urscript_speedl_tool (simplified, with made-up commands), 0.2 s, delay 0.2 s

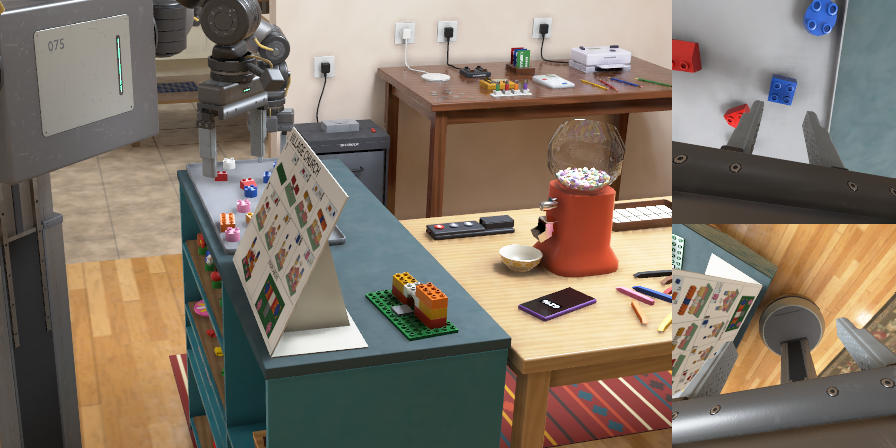R -144 441 1413, 0 100 0, -51 0 -86, 110. L -149 733 2361, 0 100 0, 100 0 1, 44. Base. Camera 803, 1 36 93, 100 -2 0

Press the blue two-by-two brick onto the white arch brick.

right: speedl(in_tool([0.000, 0.000, 0.000, 0.00, 0.00, 0.00]), a=5)
right: rq_move(0)
left: speedl(in_tool([0.006, -0.006, 0.010, 0.00, 0.00, 0.00]), a=5)
left: rq_move(152)
set_base([0.000, 0.000, 0.00])
